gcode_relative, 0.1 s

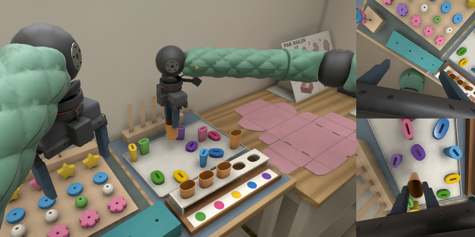R 926 -277 130, 1 0 -100, -91 41 -1, 31. L 858 125 274, 0 0 -100, 0 -100 0, 110. Camera 519 324 601, 45 -71 -54, -85 -53 -1

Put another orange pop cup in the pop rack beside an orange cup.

T1 G91 G1 X-21.8 Y-0.4 Z4.0 A0.0 B0.0 C0.0 S26.4
T2 G91 G1 X0.0 Y-0.1 Z0.0
